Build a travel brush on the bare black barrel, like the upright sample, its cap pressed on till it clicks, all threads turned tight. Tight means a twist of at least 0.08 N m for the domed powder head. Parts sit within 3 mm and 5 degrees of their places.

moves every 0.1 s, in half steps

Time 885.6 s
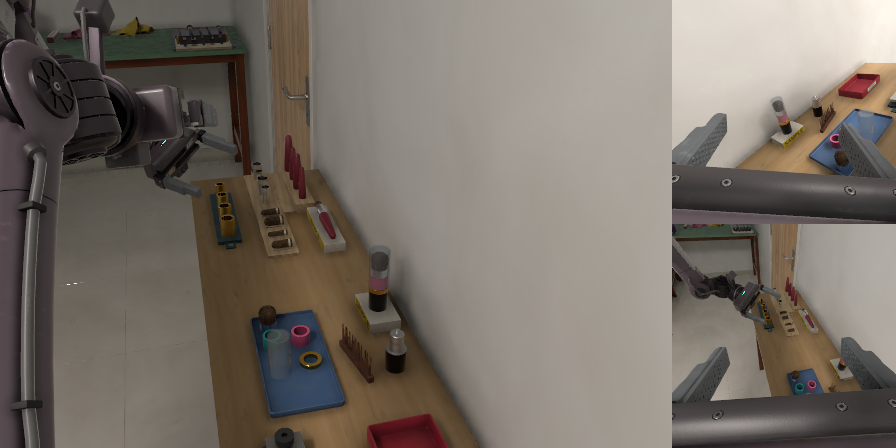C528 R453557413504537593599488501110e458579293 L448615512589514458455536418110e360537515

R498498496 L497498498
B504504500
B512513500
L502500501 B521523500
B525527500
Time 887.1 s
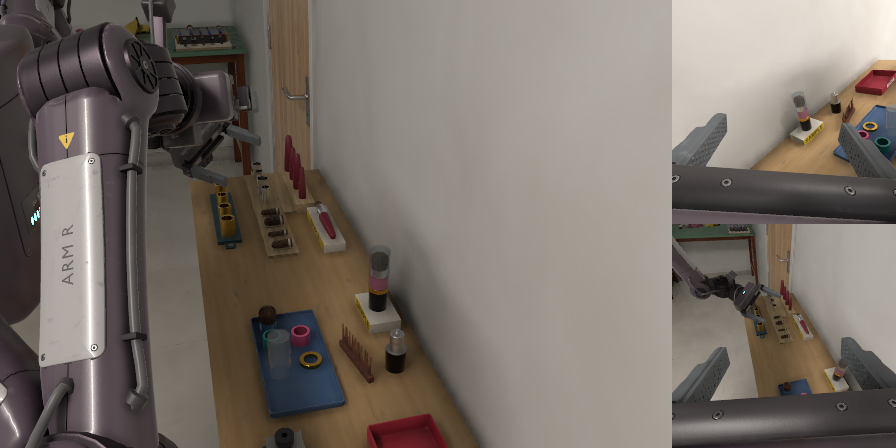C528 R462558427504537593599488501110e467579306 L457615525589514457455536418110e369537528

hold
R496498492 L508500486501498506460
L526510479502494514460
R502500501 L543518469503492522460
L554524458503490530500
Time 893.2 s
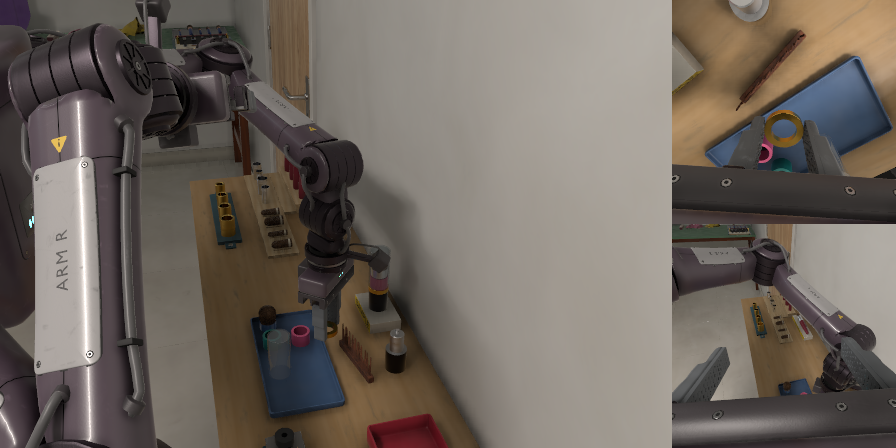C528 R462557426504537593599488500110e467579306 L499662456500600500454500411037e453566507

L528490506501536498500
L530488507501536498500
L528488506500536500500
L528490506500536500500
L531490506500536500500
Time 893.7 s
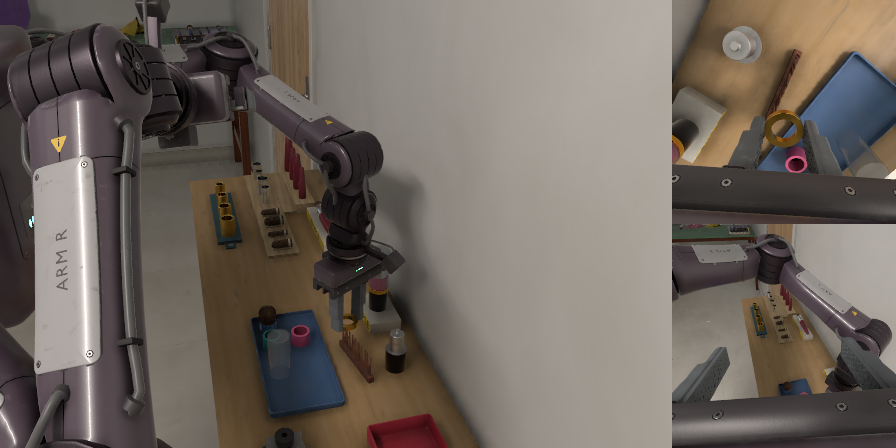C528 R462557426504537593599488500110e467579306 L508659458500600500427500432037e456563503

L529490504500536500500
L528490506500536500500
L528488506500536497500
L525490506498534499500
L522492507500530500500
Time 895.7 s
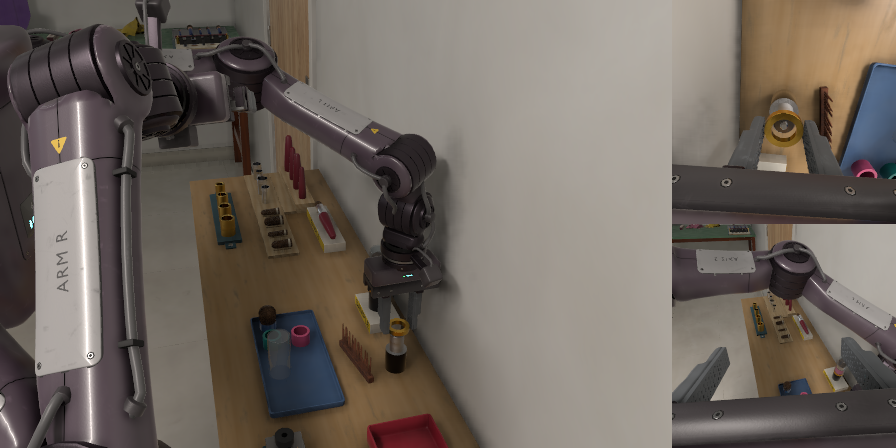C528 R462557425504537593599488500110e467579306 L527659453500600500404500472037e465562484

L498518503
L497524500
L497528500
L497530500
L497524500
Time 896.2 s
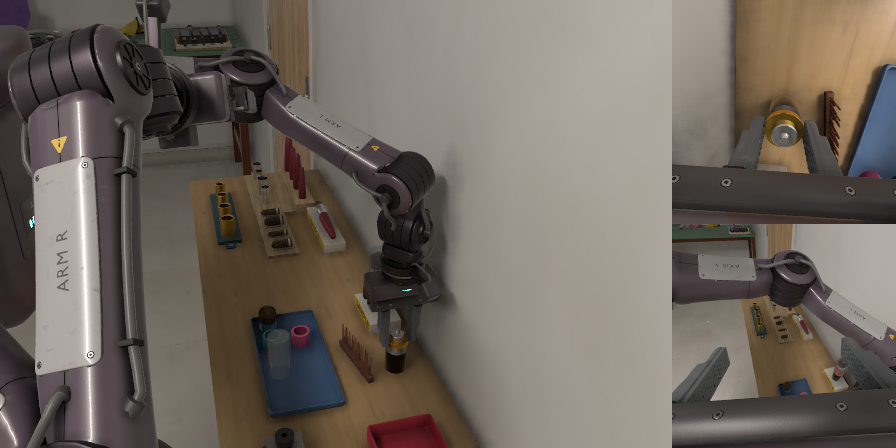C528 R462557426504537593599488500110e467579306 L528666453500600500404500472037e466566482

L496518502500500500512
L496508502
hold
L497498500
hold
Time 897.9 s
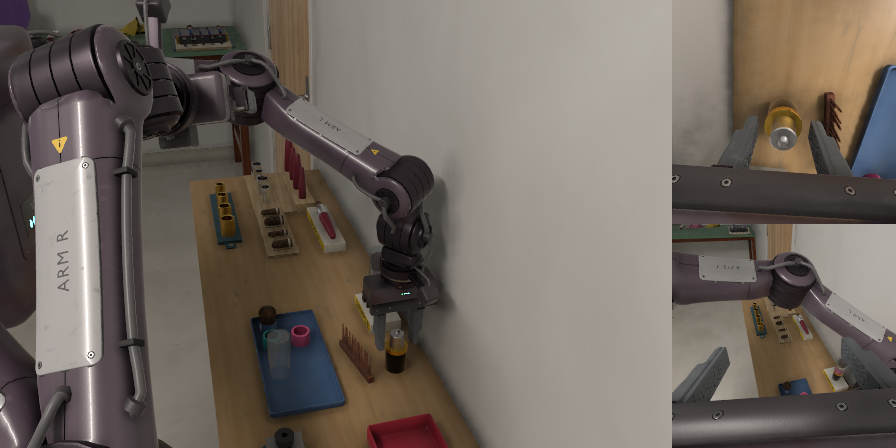C528 R462557426504537593599488500110e467579306 L528665453500600500404500472049e466566482

L489430504498494496500
L480426507496486495497
L469450512493478492500
L463480512490472490500
L460498513490468490500
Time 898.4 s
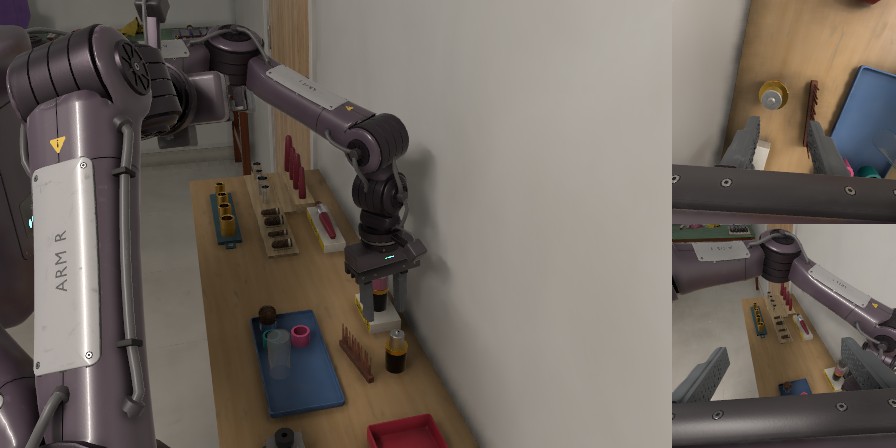C528 R462557426504537593599488501110e467579306 L521653456508600495411505454046e459560498

L460506513490468490500
L460510513490468487500
L460512513490468487500
L460512513490468487500
L460514513491468488500
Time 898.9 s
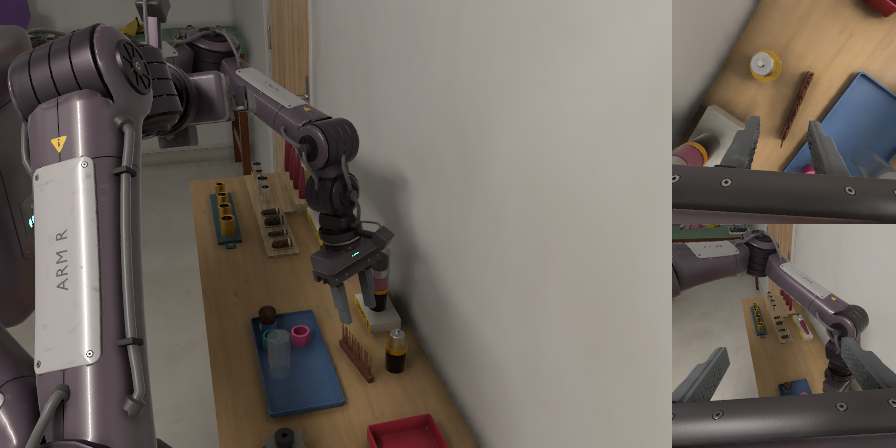C528 R462557426504537593599488501110e467579306 L510656459522597490430508429046e447564514

L462512514491468488500e458510536
L463512512490470490500e456510535
L462512514488470489500e453512533
L461514516490468487500
L459512515491468488500
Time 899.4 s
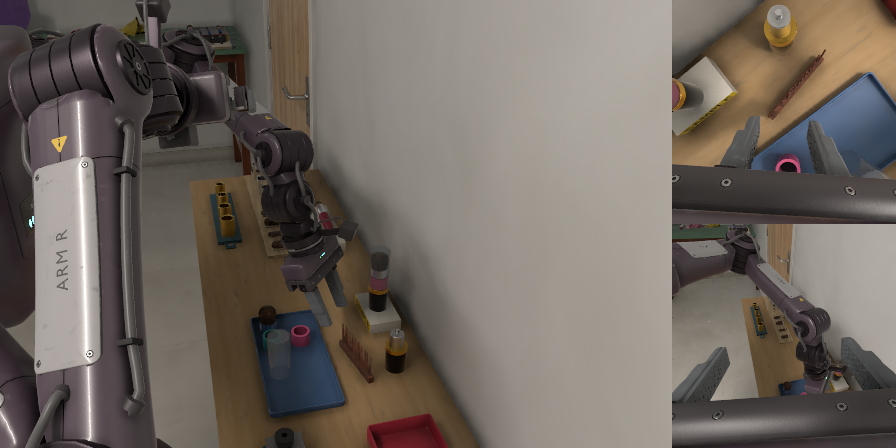C528 R462557426504537593599488501110e467579306 L500660463535593490456507410046e433567524

L462512514491468488500
L462512514491470488500
L462512514491470488500
L465510514491472488500
L469508512493476490500
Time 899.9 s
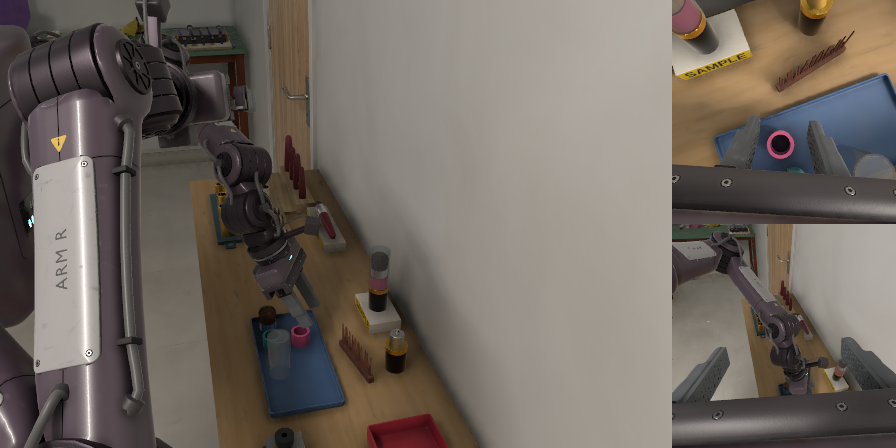C528 R462557426504537593599488501110e467579306 L491663467547588494483502401046e420570530

L477506508495482494500
L485504504498488496500
hold
L498500499498500499500
hold
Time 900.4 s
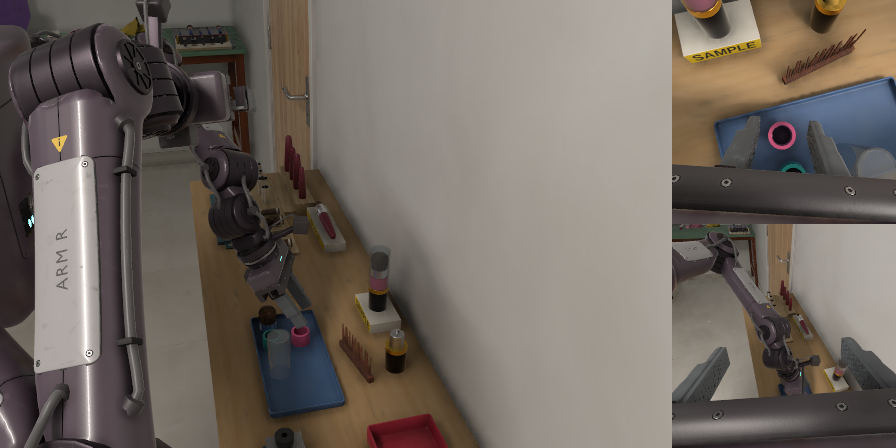C528 R462557426504537593599488501110e467579306 L488664468550587496491500400046e416570531

L497498500500500500500
hold
L498498499
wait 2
L500500497
hold
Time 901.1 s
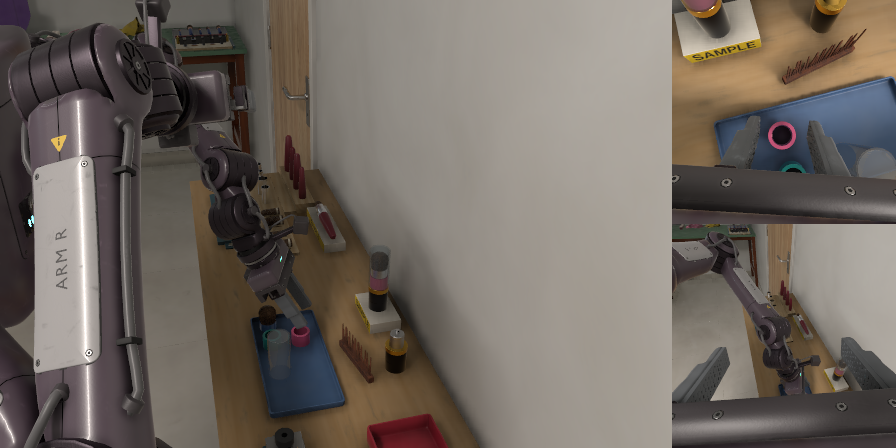C528 R462557426504537593599488501110e467579306 L488664468550587496491500400046e416570531

L500500497
hold
hold
hold
L496518499
L497538500
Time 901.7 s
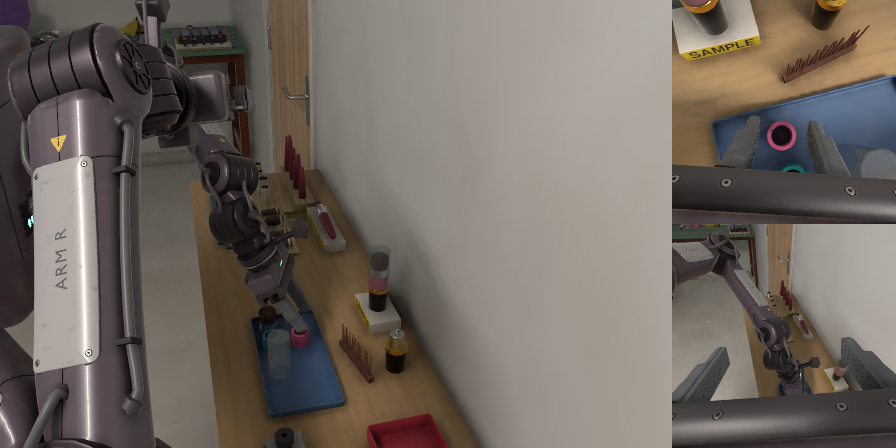C528 R462557426504537593599488501110e467579306 L488668468550587496491500400046e417571531

L497544500
L498538499
L498522499
hold
hold
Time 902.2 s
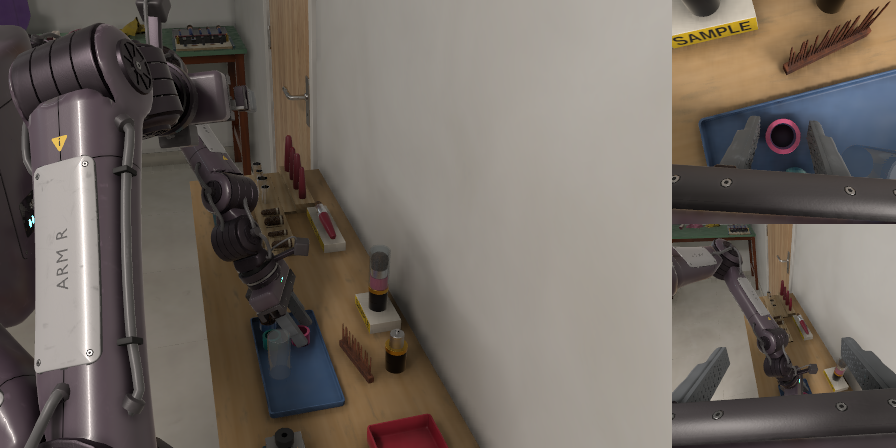C528 R462557426504537593599488501110e467579306 L488674468550587496491500400046e418575529

L498498499500500500483
L498498499
hold
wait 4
L498498499500500500496
hold
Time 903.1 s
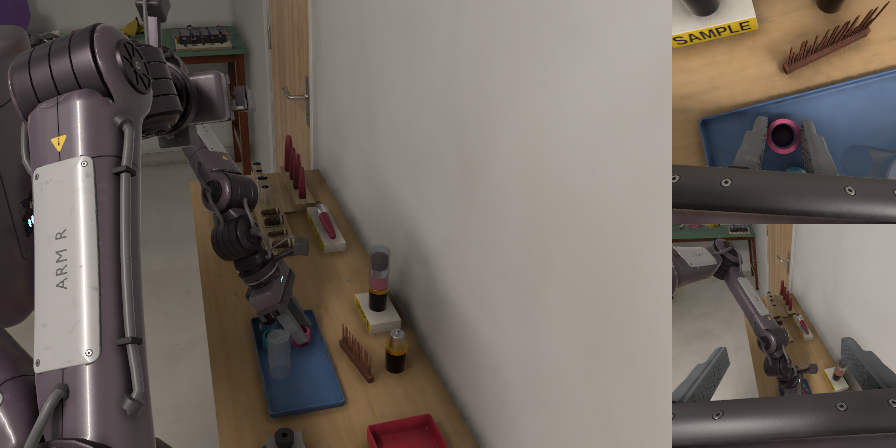C528 R462557426504537593599488501110e467579306 L488674468550587495491500400032e418575529

hold
L498474499
L501448498
L519432492500502500500e513472500
L543430482500506500500e533476492
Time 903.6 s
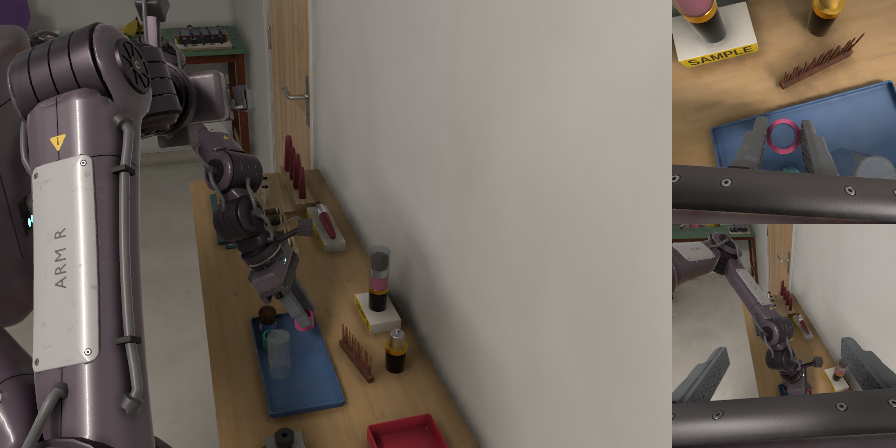C528 R462557426504537593599488501110e467579306 L490665468550587495490500400032e418571530

L570446473500510500500
L586466465502512501500
L591474461502512501500
L585478463500512500500
L563482472500510497500
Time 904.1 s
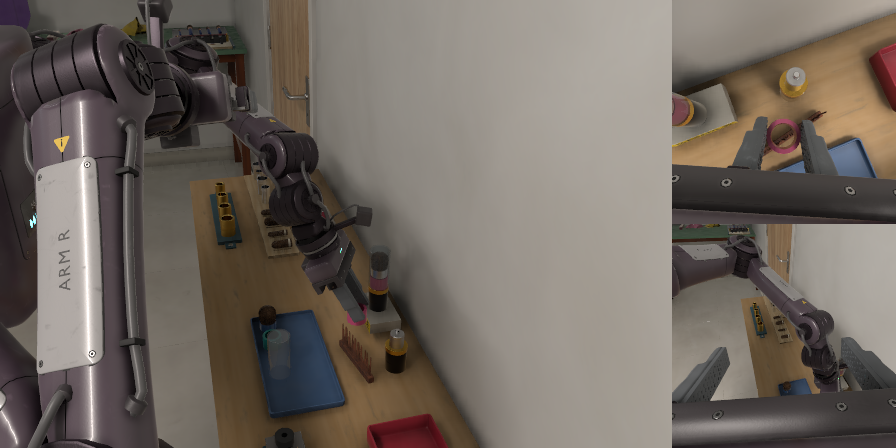C528 R462557426504537593599488500110e467579306 L515655458548587490479500402032e435570522

L542486481500506497500
L519492492
L504496498
hold
hold
L518498493
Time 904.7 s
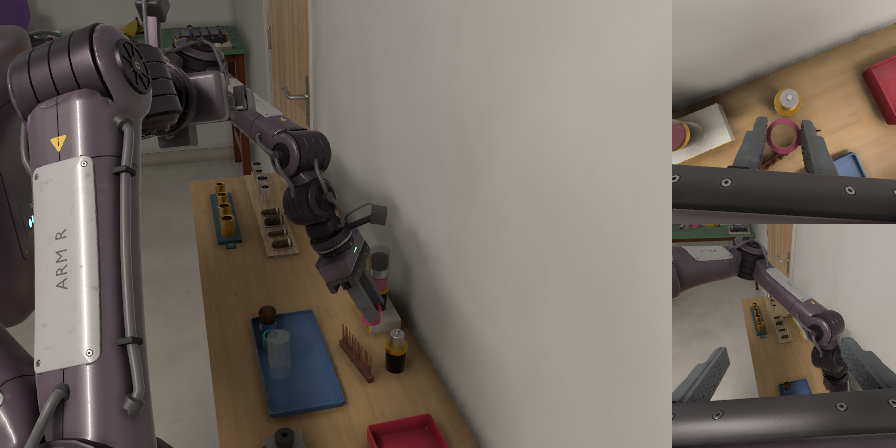C528 R462557426504537593599488501110e467579306 L519653457549586489477500403032e439570520

L535498486
L542500484
L539502484
L527502488500500500500
L512506494
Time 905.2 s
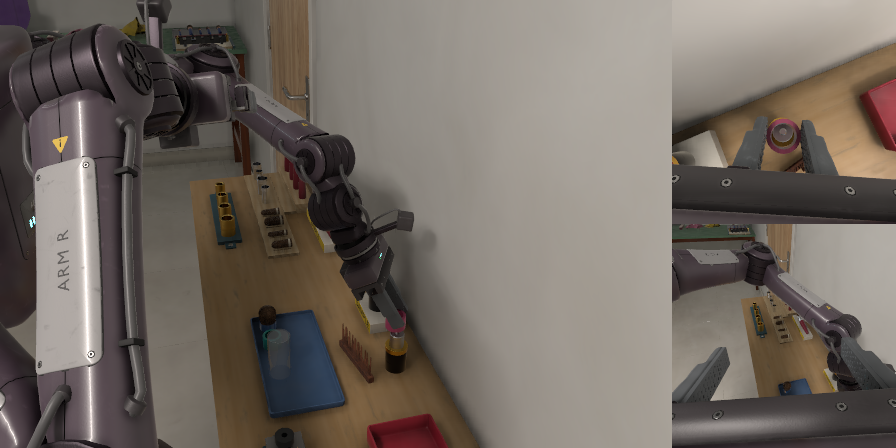C528 R462557426504537593599488500110e467579306 L529654453549587489477500403032e446571513

L501510498
L497514500e508498493
L497518500e506504492
L500522500e504514491
L498526499e504516491
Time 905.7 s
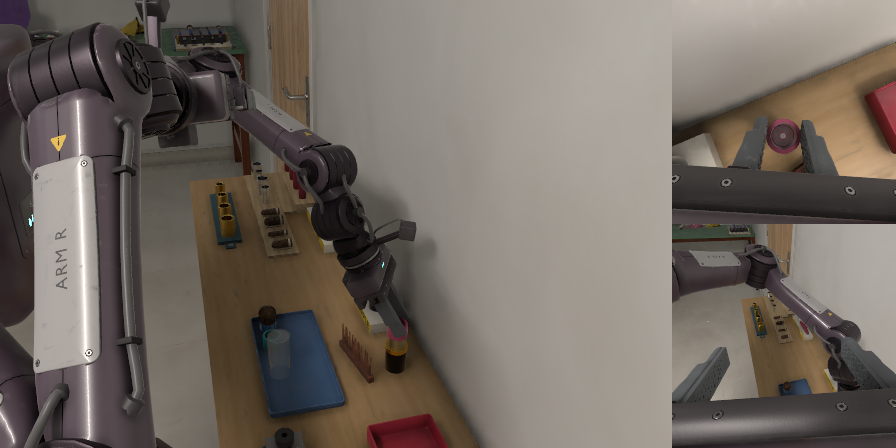C528 R462557426504537593599488501110e467579306 L530659453549587489477500403032e447572512

L497526500e506510492
L497516500e505506494
L497508500500500500512
hold
hold
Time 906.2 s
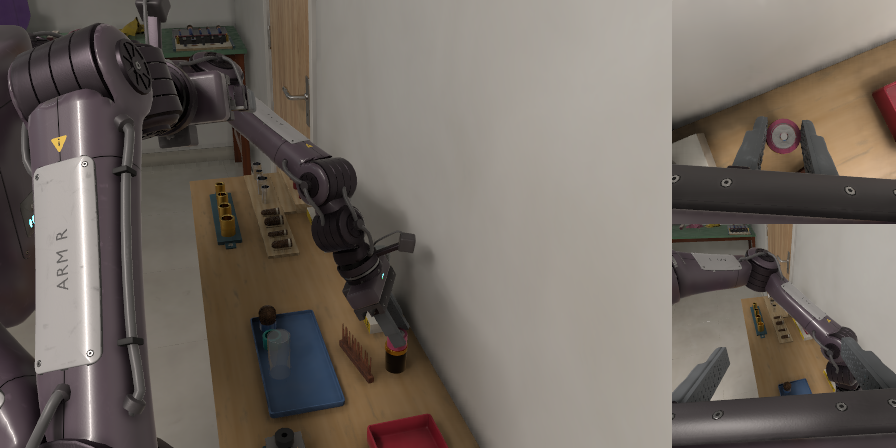C528 R462557426504537593599488501110e467579306 L530663453549587489477500403037e447574511

hold
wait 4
L497496500
hold
hold
hold
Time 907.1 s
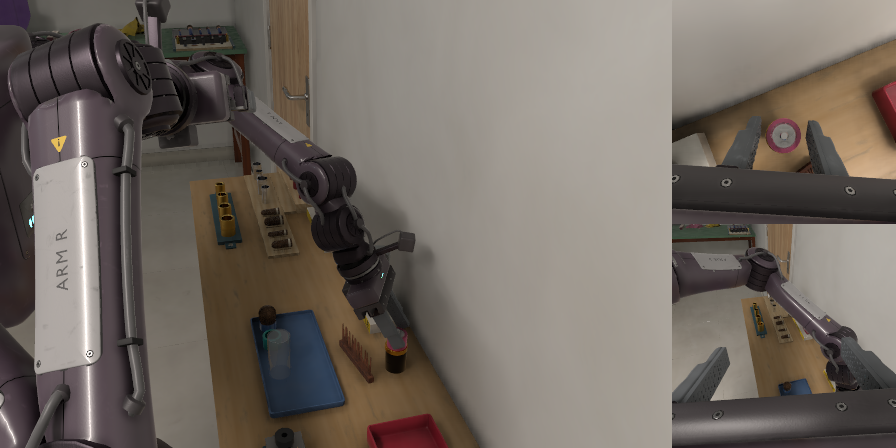C528 R462557426504537593599488500110e467579306 L529663453549587489477500403044e447573511

L493476502
L482456507498494503500
L456466519484462515500
L427490531468426526500
L414502535463408530500
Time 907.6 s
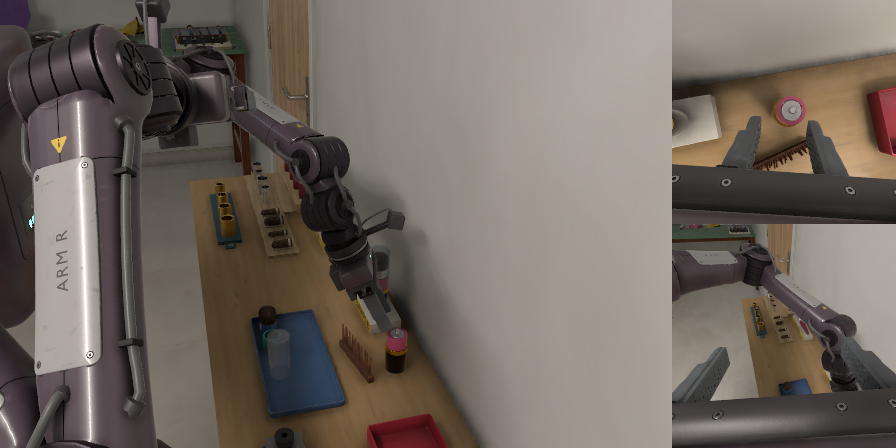C528 R462557426504537593599488501110e467579306 L523657456544589490497490401044e442572516

L413504537464402531500
L411504539470400530500e469506522
L410506537473400530500e471500518
L411504536477398528500
L411504536482398527500
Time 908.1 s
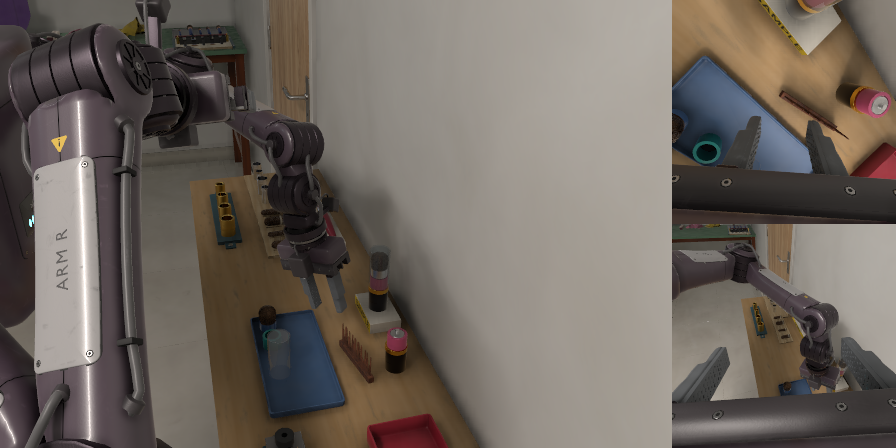C528 R462557426504537593599488501110e467579306 L497658467523597495586477454044e431574523

L411506536487396528500
L414506535491396526500e472494517
L419506535493396522500e478476516
L427508531496396519500e483474512
L447516521499394514500
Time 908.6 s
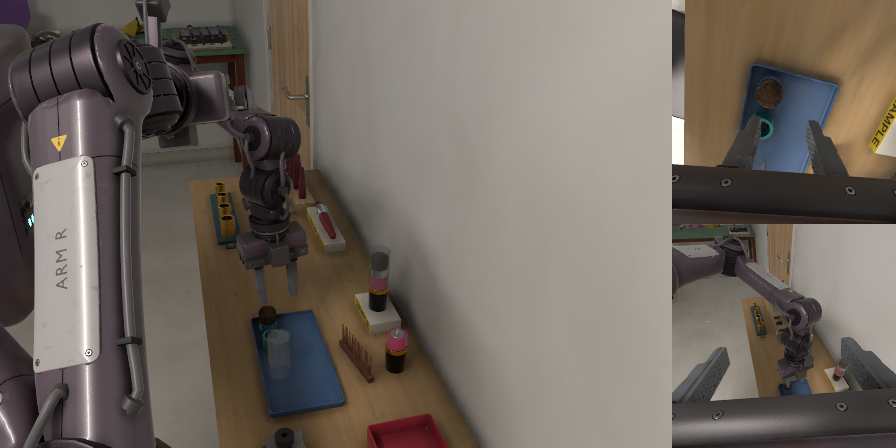C528 R462557426504537593599488501110e467579306 L475660477504600499587497549044e423571528

L468522509501402508500
L485516504499440504500
L494506501499478502500
L498500499
hold
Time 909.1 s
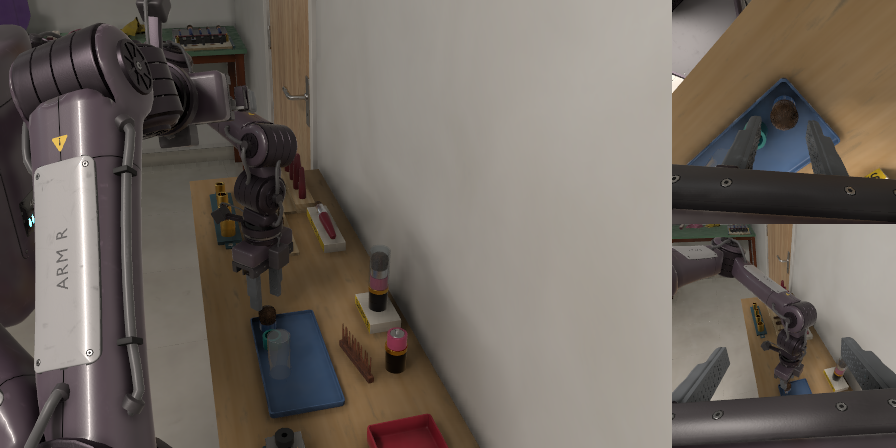C528 R462557426504537593599488501110e467579306 L471664478500600500555500584044e422573529

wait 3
L500498497
hold
L498498499
hold
hold
L497520500
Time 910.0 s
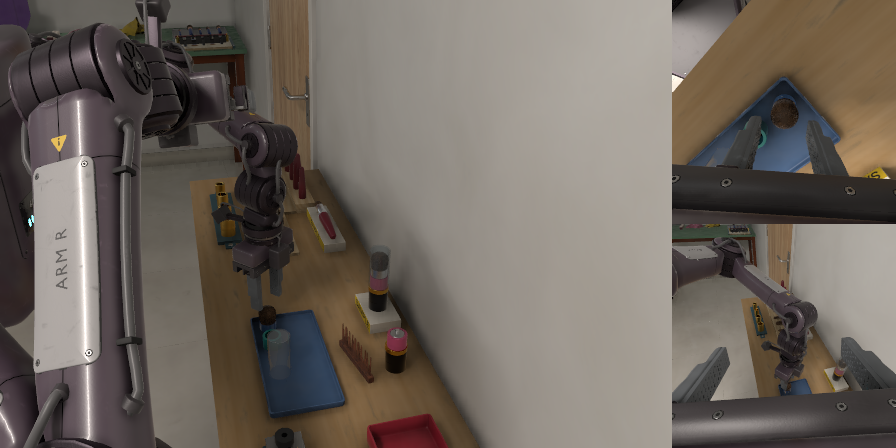C528 R462557426504537593599488501110e467579306 L471664478500600500555500584044e422573528

L497540500
L497544500
L497538498
L498522499
L497506500
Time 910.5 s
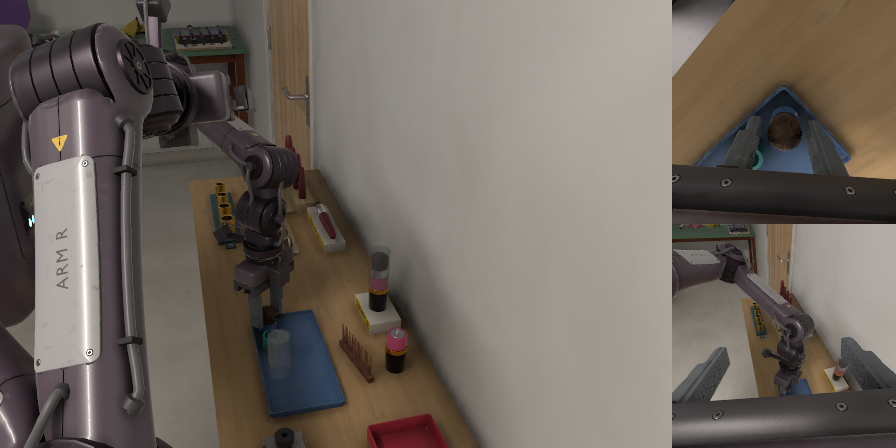C528 R462557426504537593599488500110e467579306 L471674479500600500555500584044e423576527

hold
L497498498501500498482
hold
L498500499500500500500
hold
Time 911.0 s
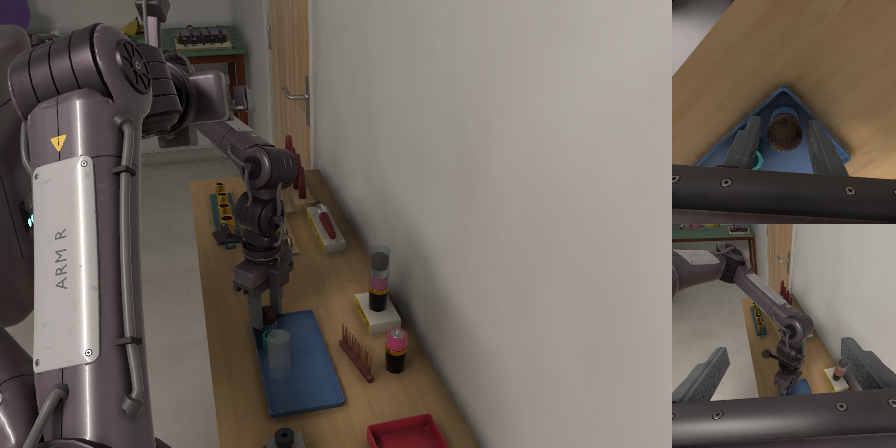C528 R462557426504537593599488501110e467579306 L470674479500600500555500584044e423576527

hold
hold
hold
hold
L501476498500500500494
L509454494500498500500
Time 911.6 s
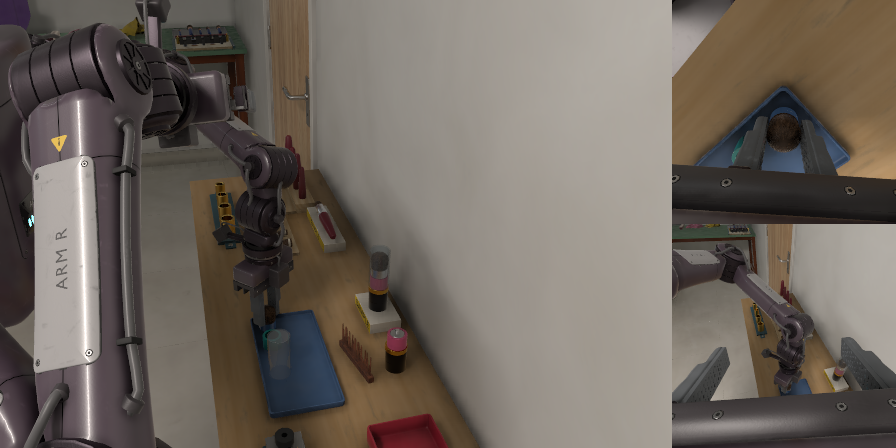C528 R462557426504537593599488501110e467579306 L470673479500600500555500584031e423576527

L536452482500480500500e538484486
L561460468500464500500e567480470
L579462461500456500500e584470458
L583466459500454500500e582462454
L581466461500454500500e579456447
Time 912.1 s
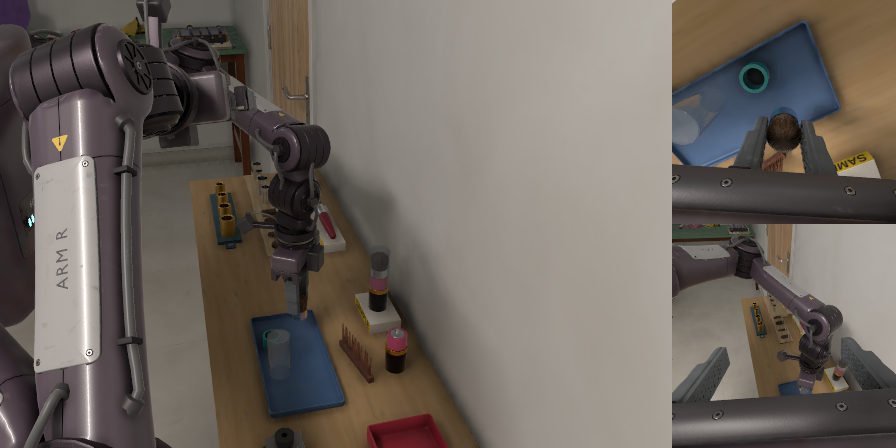C528 R462557426504537593599488500110e467579306 L488661471500600500526500597031e438568520

L580466463500454500500e572454444
L580466463501454498500e565466439
L580466463501456498500e559470434
L580468463500456500500e559464427
L580468463498454499500e553474425
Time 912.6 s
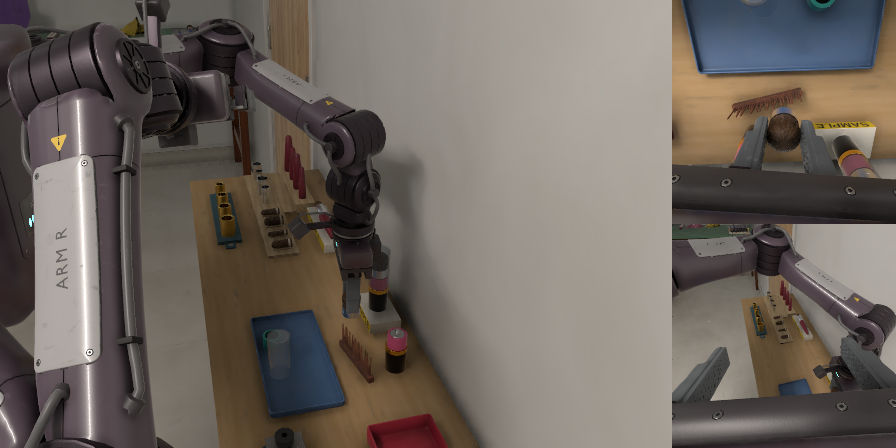C528 R462557426504537593599488500110e467579306 L510652461499600500483500599031e456558503

Re500502500 L575468463500454497500e543492425
L564474468501456498500
L547480477500456500500
L532482487498458499500
L511494496500474500500
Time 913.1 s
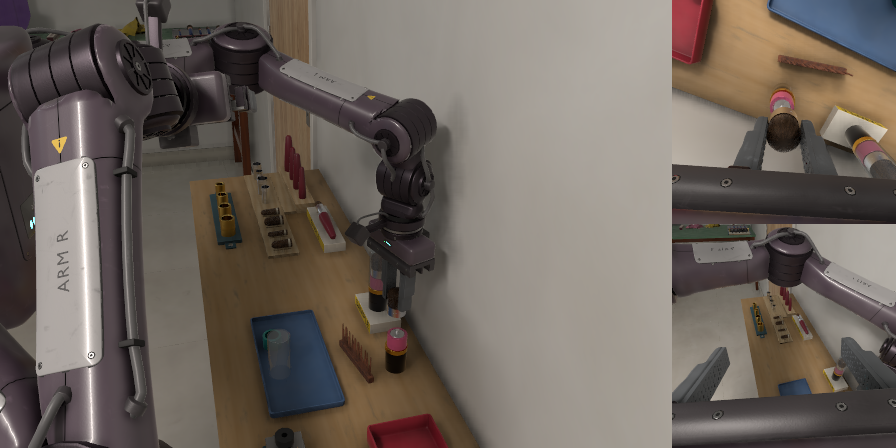C528 R462557425504537593599488500110e467579306 L527646453500600500444500583031e464557487

L500498500
hold
hold
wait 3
L496498502
hold
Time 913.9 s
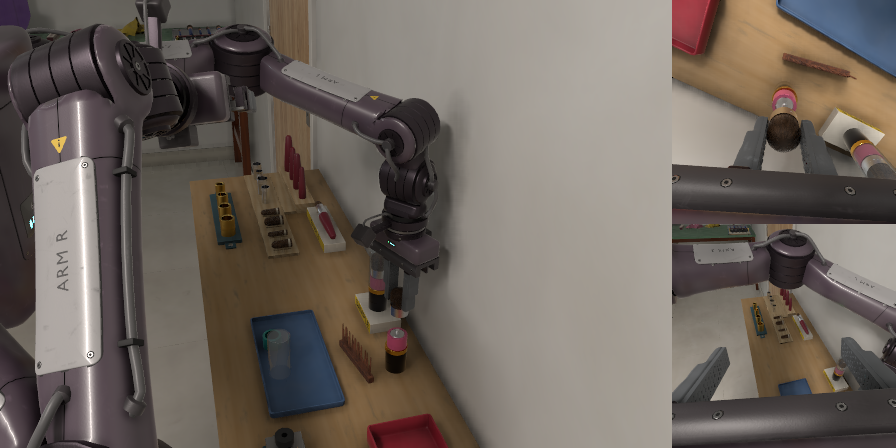C528 R462557426504537593599488500110e467579306 L527646453500600500441500581031e464557487

hold
hold
L497520500
L496538499
L494538501
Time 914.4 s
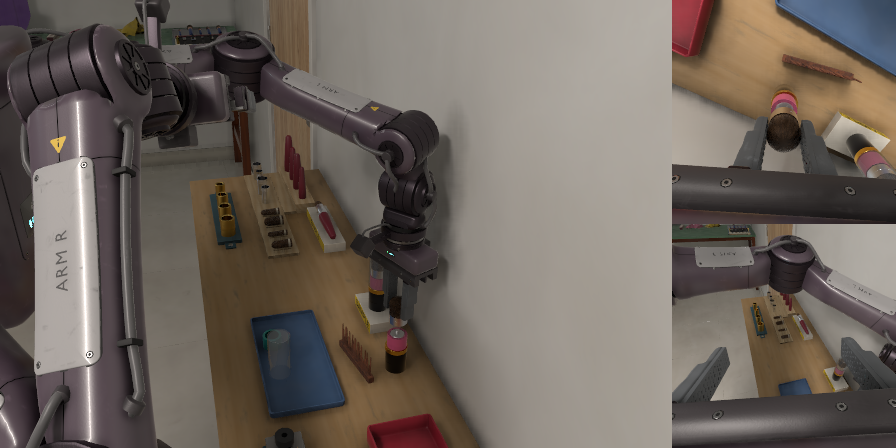C528 R462557426504537593599488500110e467579306 L527651453499600500441500581031e465560486

L496528502
L497522500
L497518500500506500500
L496510502500544500500
L496504502500586500500e505482486
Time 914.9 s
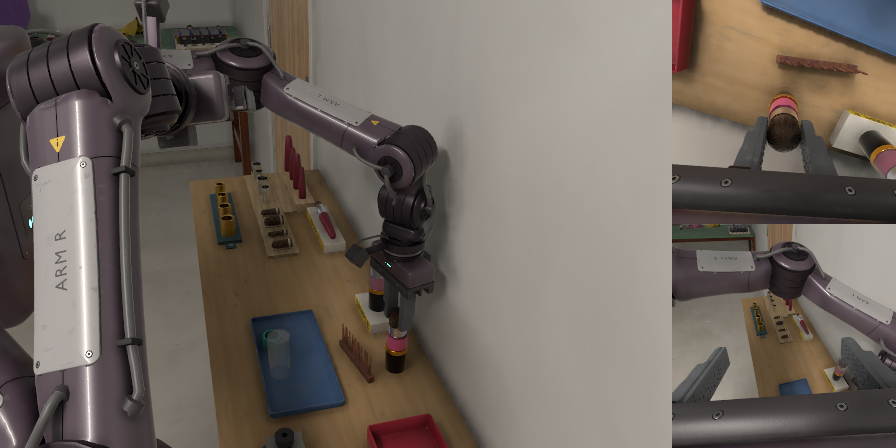C528 R462557426504537593599488501110e467579306 L527656453500600500461500592031e465562485

L496504502500604500500
L497504500500608500500
L497504500500608500500
L497504500500602500500e505480484
L496504499500564500500
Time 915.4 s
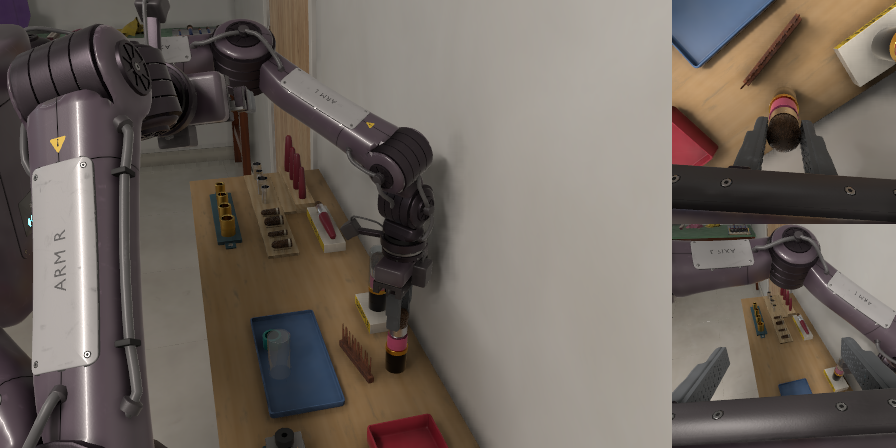C528 R462557426504537593599488501110e467579306 L527656453500600500551500586031e466556483

L496504499500524500500
hold
L496504499500500500500
hold
hold
R508510489500502500460 L496480499
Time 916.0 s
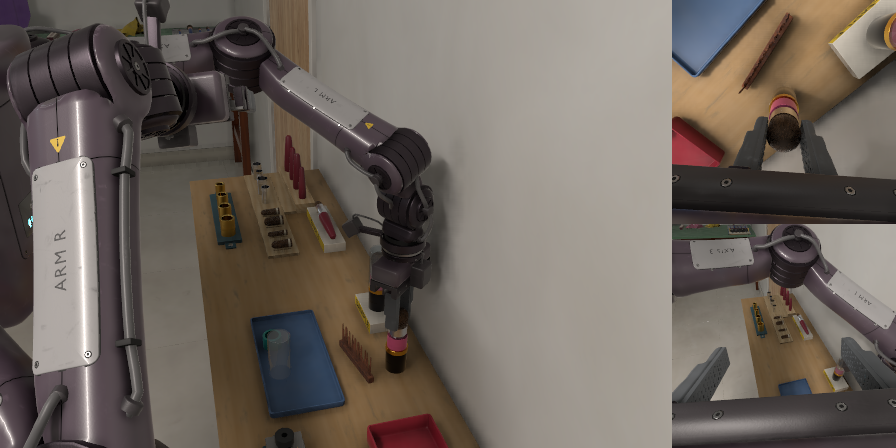C528 R462558425504537593599488500110e467579306 L527656453500600500555500583031e466555483

R524522475500502500460 L496454499500498500500
R539534457500504500460 L493422492500484500500
R550544443503506500460 L480412483500470500500
R555550436503506500464 L462426457500464500500e494466505
R559554434500506500500 L447454433500464500500e496470495
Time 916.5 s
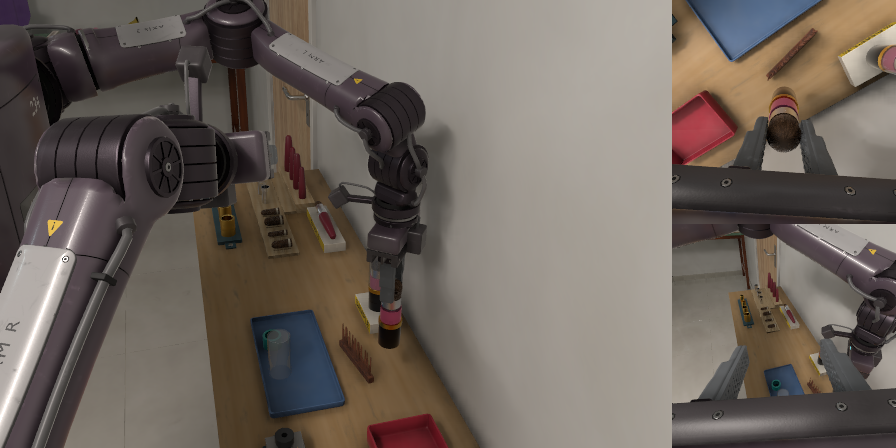C528 R476569412508536593599488496070e448585291 L522637446500600500535500594031e463546487

R563554435500506500500 L442478424500464500500e501478486
R565556436502508501500 L444494428500464500500e505496484
R564556438502508501500 L455498444499464502500e506508489
R563556439500506500500 L466498462499466502500e506510489
R561556441500508500500 L482498481498478499500
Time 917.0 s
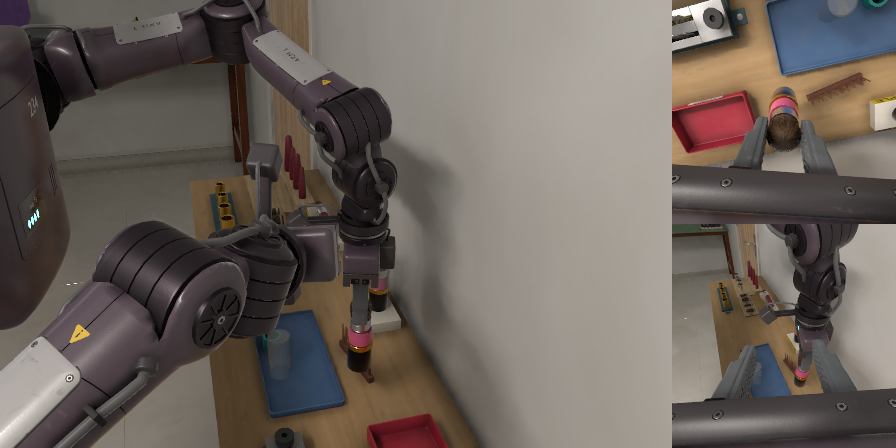C528 R494584394514535593599488490054e430582281 L510636431500600500504500600031e464544484

R560560443502510501500
R558566449502514501500
R555576459503518500500
R546586479504522501500e485542514
R533592502504528501500
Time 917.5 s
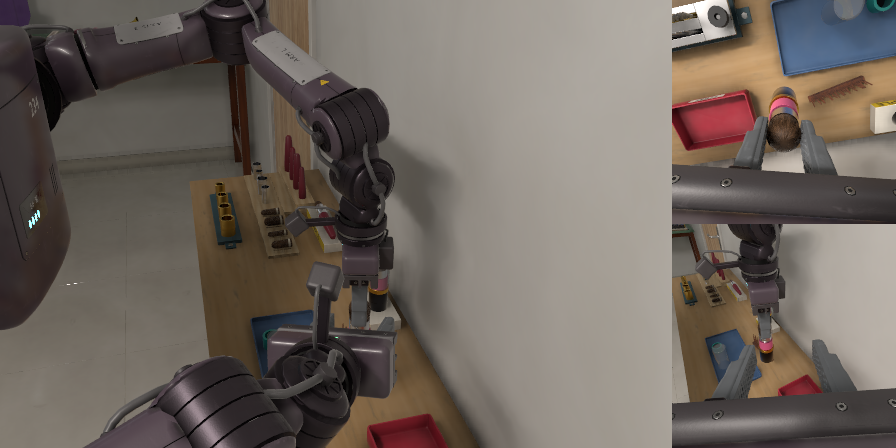C528 R510605383528532591596490474054e424586281 L510636430500600500503500600031e464544484

R518592529504534501500
R503586547506536502500
R488576563506534502500
R479570572506534502500
R477564575507532500500
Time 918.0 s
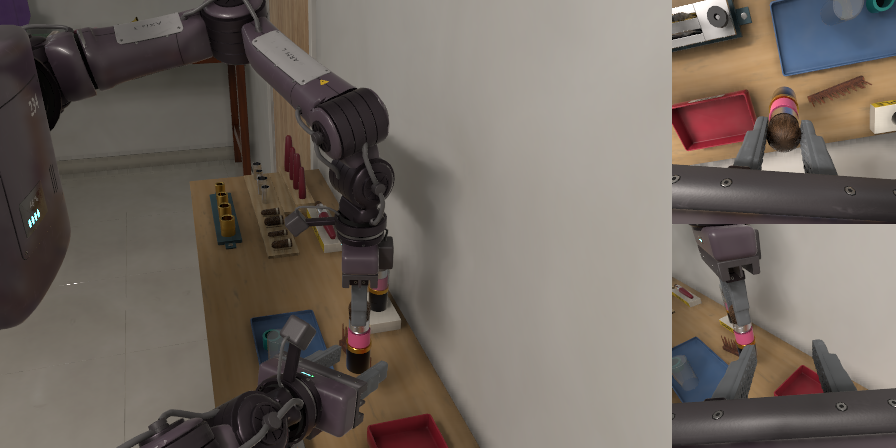C528 R510626395553528580584493447054e415605291 L510636431500600500503500600031e464544484

R473562577507532500500
R473562577506532502500
R472562574504532501500
R475558571504530501500e458556596
R477552565504526501500e487540575
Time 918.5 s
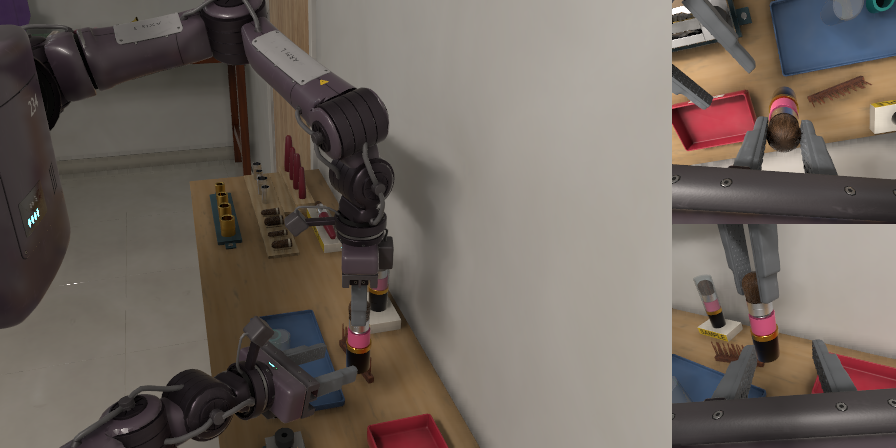C528 R503645417575525561564498423054e402624314 L510636431500600500503500600031e464544484

R481540548504520501500e510524547
R488524529503514500500e517514528
R493510512e512506514
hold
hold
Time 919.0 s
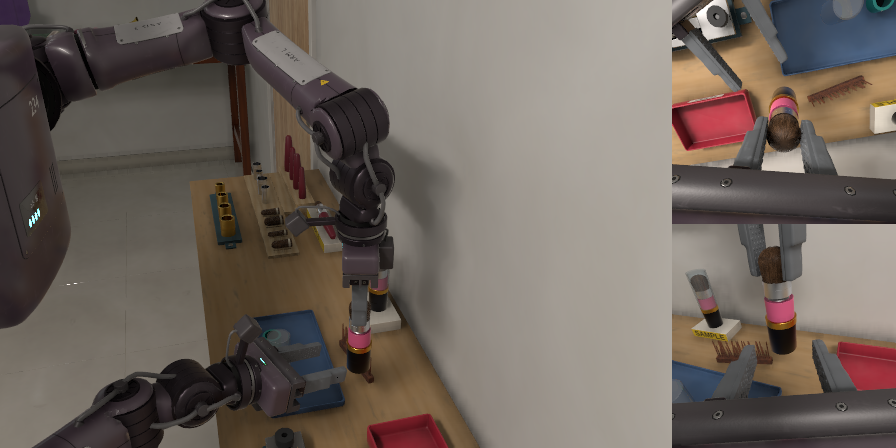C528 R501650423580524555557499418054e403628321 L510636431500600500503500600031e464544484

hold
hold
L497498500
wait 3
R512502511e526504509 L497498500500472500500
R528508523e548508516 L497498500500450500500
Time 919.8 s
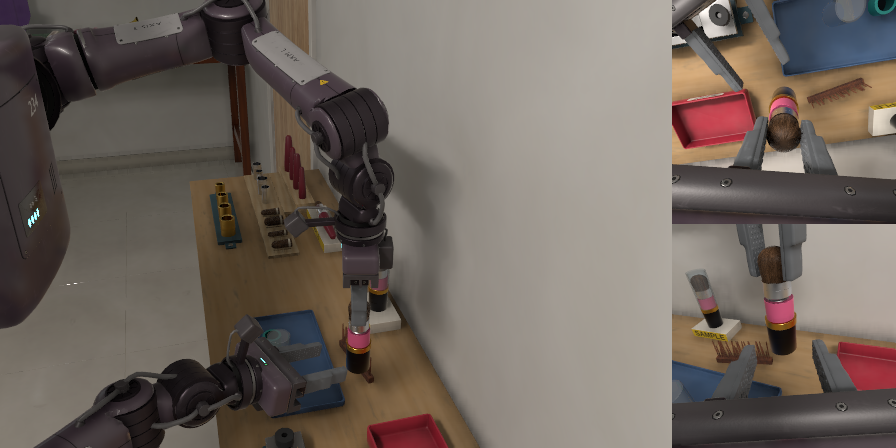C528 R501651424580524555557500418054e405628322 L510636431501600500494500600031e464545484

R537510530e559508521 L499500502499464502500
R539512531e560506523
R534510528e557502520
R526508522e551500515 L496496499
R513502512e530498510
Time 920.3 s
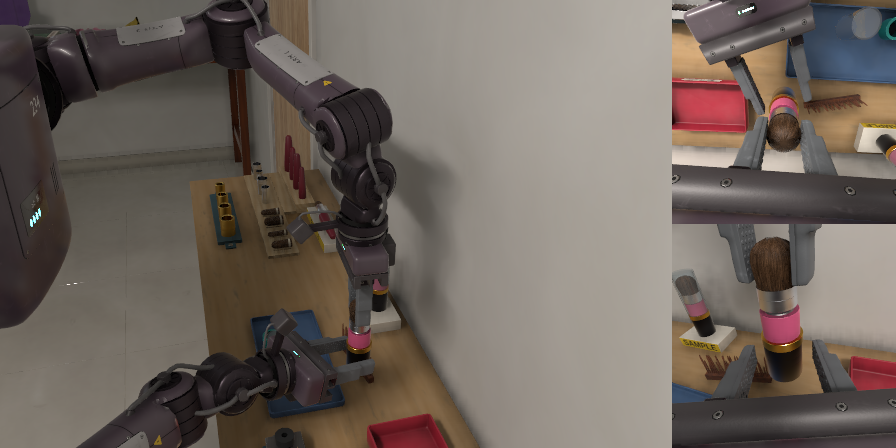C528 R511654431580524555557499418054e420629327 L510636431500600499479500598031e464546485

Re512500504
hold
R498498499500500500471
hold
hold
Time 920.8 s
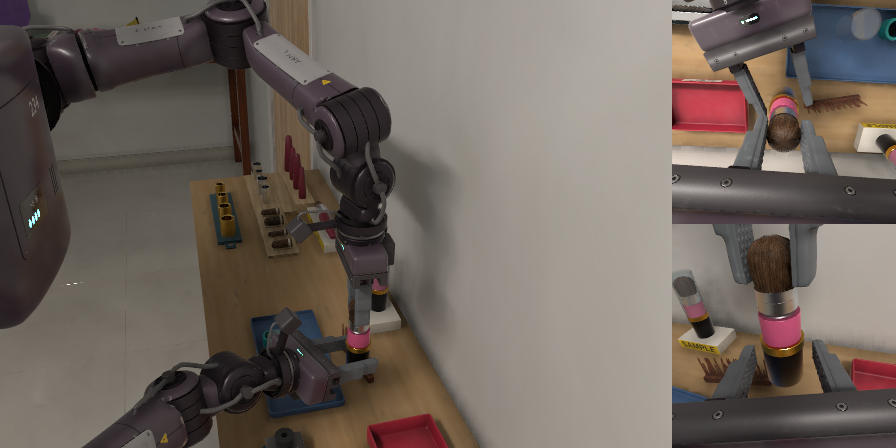C528 R512654432580524555557500418054e421629327 L510636431500600500479500598031e464546485

hold
hold
hold
hold
hold
R497498500500494500500 L497498500501546498500
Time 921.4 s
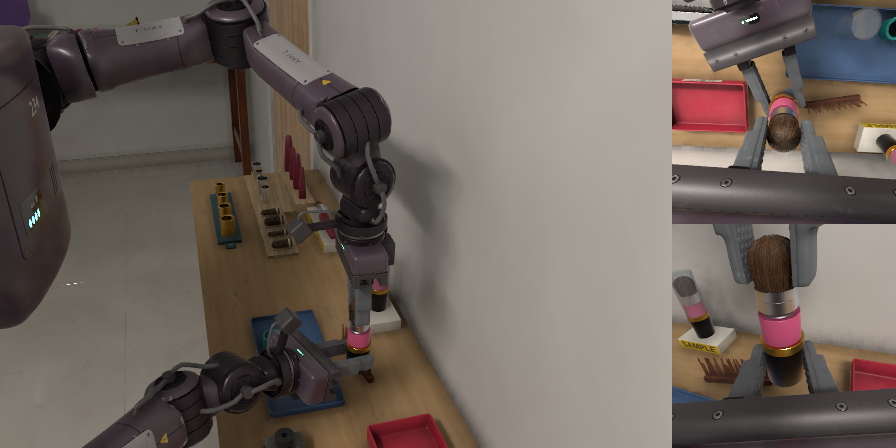C528 R512654432580524555557500418034e421629327 L510636431500600499479500598031e464546485

R497498500500488500500 L497498500501592498500
R497498500500480500500 L498498499502606501500e500474483
R497498500500474500500 L498500499502608501500
R497498500500470500500 L497498498503608500500
R496498502500470500500 L496498499503610500500e498472483
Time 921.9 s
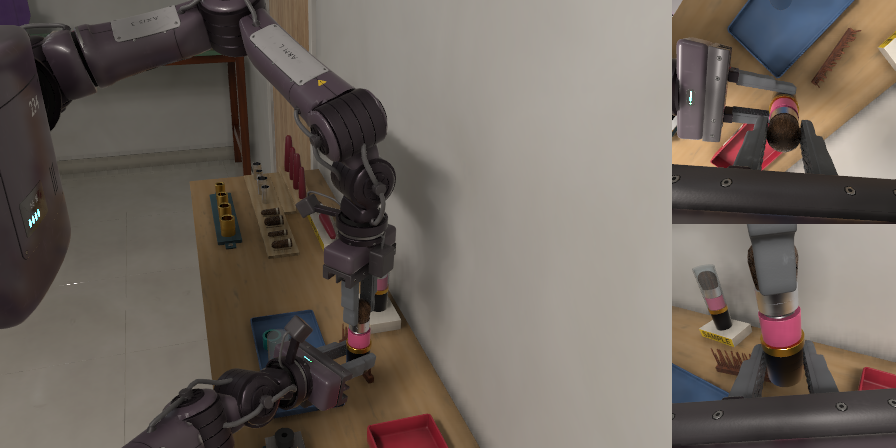C528 R512654432567524570572500431034e427625319 L510636431500600500567500574031e464540482

R496498502498472499500 L497498500500610500500
R496498502498472499500 L497498500500610500500e497472480
R495498504500470500500 L497498500502610501500
R495498504500470500500 L497498500502608501500
R496500502499470502500 L497498500500608500500
